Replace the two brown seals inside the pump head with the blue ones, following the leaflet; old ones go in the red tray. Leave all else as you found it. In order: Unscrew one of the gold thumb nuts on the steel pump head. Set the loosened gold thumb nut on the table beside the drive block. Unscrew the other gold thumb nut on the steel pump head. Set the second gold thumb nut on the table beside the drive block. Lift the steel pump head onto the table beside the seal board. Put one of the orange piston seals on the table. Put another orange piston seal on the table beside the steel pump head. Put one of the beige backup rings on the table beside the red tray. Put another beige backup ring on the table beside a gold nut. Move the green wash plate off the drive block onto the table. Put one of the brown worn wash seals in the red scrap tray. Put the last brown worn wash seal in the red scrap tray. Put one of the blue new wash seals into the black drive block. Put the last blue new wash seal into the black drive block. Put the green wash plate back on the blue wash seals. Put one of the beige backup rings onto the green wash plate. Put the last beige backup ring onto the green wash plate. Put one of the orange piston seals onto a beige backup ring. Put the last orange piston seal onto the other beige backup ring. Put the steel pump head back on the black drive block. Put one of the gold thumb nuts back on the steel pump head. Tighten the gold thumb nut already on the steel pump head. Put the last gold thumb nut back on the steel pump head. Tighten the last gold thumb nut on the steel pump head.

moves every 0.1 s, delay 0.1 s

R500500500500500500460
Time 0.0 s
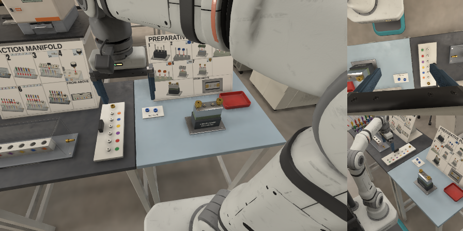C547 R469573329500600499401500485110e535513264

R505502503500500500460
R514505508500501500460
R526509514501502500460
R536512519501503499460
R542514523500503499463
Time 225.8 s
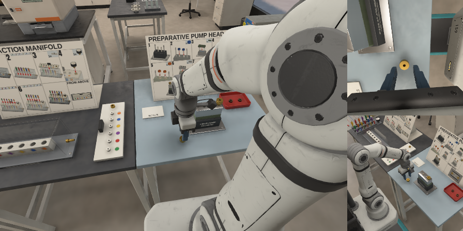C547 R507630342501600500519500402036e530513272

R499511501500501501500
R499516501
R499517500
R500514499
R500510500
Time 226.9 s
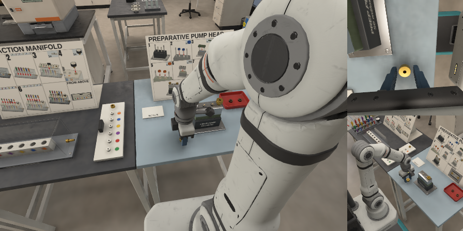C547 R507639342500600500519500402036e527514280

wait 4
R500499500500500500494
hold
hold
R500500500
hold
R500494500
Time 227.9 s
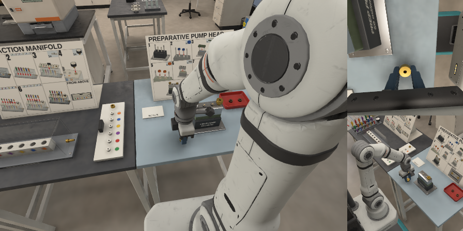C547 R507639342500600500519500402024e527514279

R500483500
R501469501
R503457503
R505449508
R508447513
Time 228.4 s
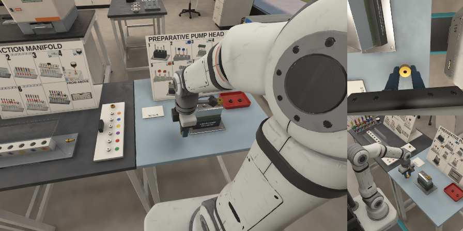C547 R508622344499600500519500402024e531513268

R512451519
R517456526
R522466532
R525478538500500499500
R523493534
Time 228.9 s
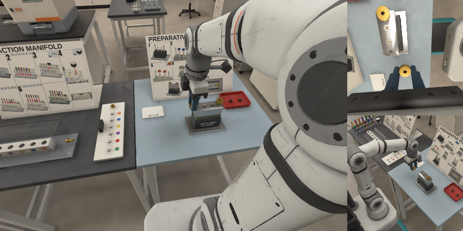C547 R517601358499600500519500402024e531513271

R515508523
R507512510
R502507503
hold
hold
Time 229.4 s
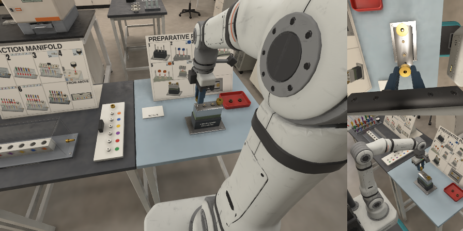C547 R521604364500600500519500402024e530514277

R500504499
R500507499
R501508500
R500508500
R500508500
R500507500
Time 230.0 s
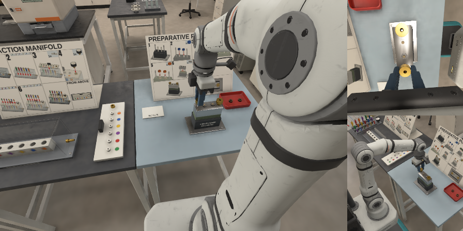C547 R521608364500600500519500402024e530514278

hold
hold
hold
R500500500500523500500
R500500500501547500500
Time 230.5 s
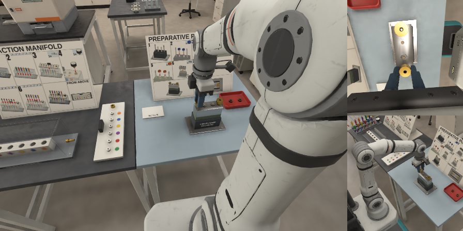C547 R521609364500600500516500401024e530514279

R500500500501557500500
R500500500501557500500
R500500500500558500500
R500500500501558500500
R500500500501558500500
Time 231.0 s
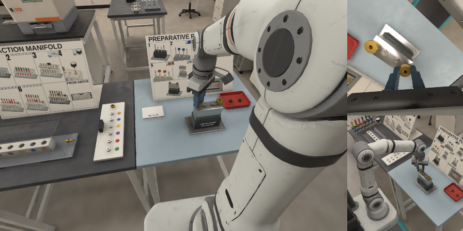C547 R521609364500600499425500434024e530514279

R500500500501558500500
R500500500500558500500
R500500500500558500500
R500500500501558500500
R500500500501557500500
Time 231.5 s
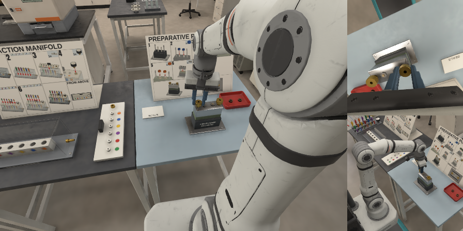C547 R521609364500600500405500532024e530514279

R500500500501557500500
R500500500500558500500
R500500500501558500500
R500500500501558500500
R500500500501557500500
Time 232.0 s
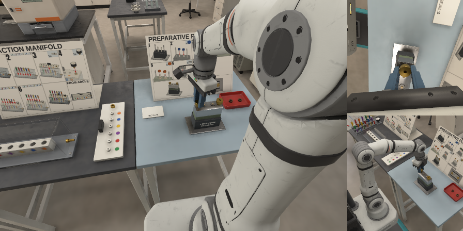C547 R521609364500600500478500598024e530514279

R500500500501557500500
R500500500501558500500
R500500500501558500500
R500500500501558500500
R500500500501554500500
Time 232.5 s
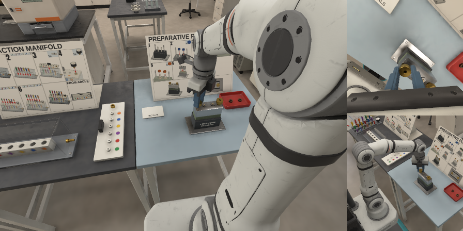C547 R521609364500600499573500569024e530514279

R500500500501535500500
hold
hold
hold
R500500500500500500510
R500500500500500500507
